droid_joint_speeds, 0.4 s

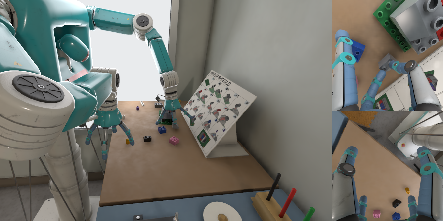R joints 49 54 -74 134 59 -87 -1, 273 -201 111, 0 1 -100, 0 100 1, 126, tips 0 -73 123, 72 0 123, 0 72 123, -72 0 123. L joints 91 15 -124 68 100 -39 -16, 518 80 45, 18 0 -98, -5 100 -1, 13, tips 0 13 122, 85 0 117, 0 -13 122, -87 0 116. Torso joints 525. Base. Camera 410 -724 478, 7 90 -42, 100 -5 6

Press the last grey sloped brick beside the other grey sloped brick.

[0.00, 0.00, 0.00, 0.00, 0.00, 0.00, 0.00, 0.00, 0.000, 0.000, 0.000, 0.000, 0.000, 0.000, 0.000, 0.000, 0.000, 0.000, 0.000, 0.000, 0.20, 0.24, 0.05, 0.38, 0.01, 0.06, -0.63, 1.00, 0.000, 0.007, 0.005, -0.002, 0.000, 0.002, 0.000, -0.013, 0.008, 0.014, 0.000, 0.006, -0.001, 0.000, 0.000, 0.000]
